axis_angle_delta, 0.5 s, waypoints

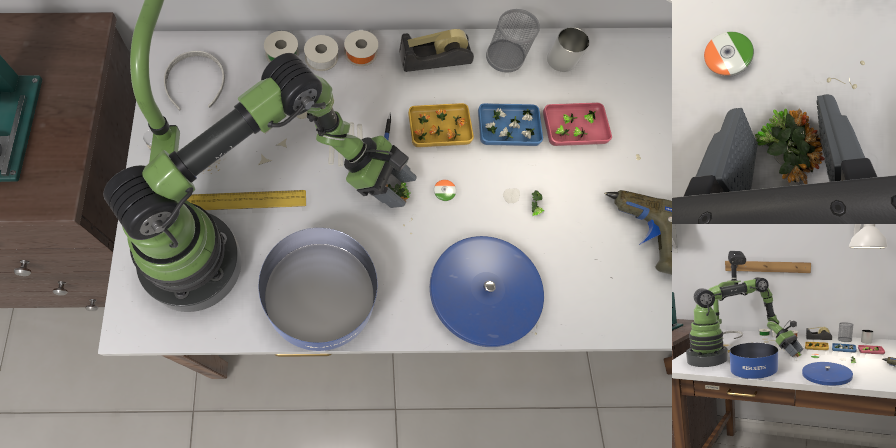R 385 138 773, 71 -32 -63, -41 -91 0, 47. Camera 259 -296 1689, 0 37 -93, 100 -1 0

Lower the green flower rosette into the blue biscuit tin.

position: -0.7 -1.1 3.9; rotation: 0.24 0.23 -0.94 2.1; gripper: 4.5
